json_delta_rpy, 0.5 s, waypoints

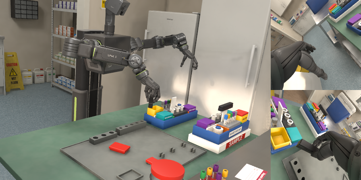R 568 -272 156, 0 0 -100, 95 32 0, 14, tips 10 25 104, 20 50 104, 9 52 106, -9 36 47, -18 35 43. L 455 357 230, 0 0 -100, -100 0 0, 81, tips 13 10 103, 18 -89 104, 3 -90 105, -11 -90 102, -24 -88 86. Base. Camera 1218 -1385 552, -54 80 -27, 81 58 9

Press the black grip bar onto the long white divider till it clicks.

{"right": {"position": {"x": 0.5, "y": 1.1, "z": 0.0}, "rotation": {"roll": -0.1, "pitch": 0.0, "yaw": 0.0}, "grip": 0.00, "thumb": {"thumb_x": 9.1, "thumb_y": 30.1, "thumb_z": -14.1}, "index": {"index_x": -2.6, "index_y": -11.7, "index_z": -4.8}, "middle": {"middle_x": -4.5, "middle_y": -16.8, "middle_z": -8.2}, "ring": {"ring_x": -0.2, "ring_y": 0.2, "ring_z": -0.3}, "little": {"little_x": 0.5, "little_y": -0.8, "little_z": 0.7}}, "left": {"position": {"x": 0.6, "y": 1.1, "z": -0.7}, "rotation": {"roll": -0.1, "pitch": 0.1, "yaw": 0.0}}}
